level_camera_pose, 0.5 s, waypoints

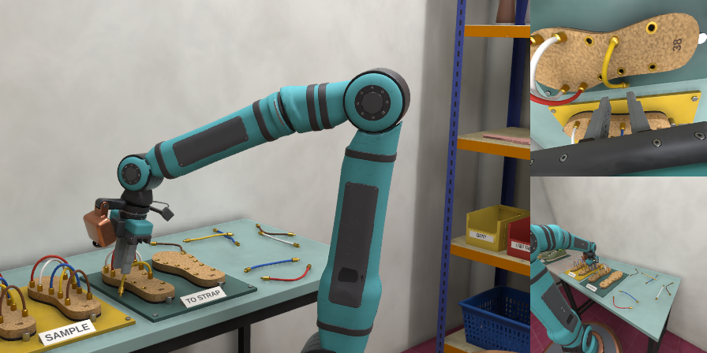R -323 547 1559, -22 97 -3, 67 13 -73, 24. Camera 627, 0 21 98, 100 -1 0
R419637640478597497567513427024

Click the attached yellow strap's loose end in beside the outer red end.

R418643641502595468584481449024
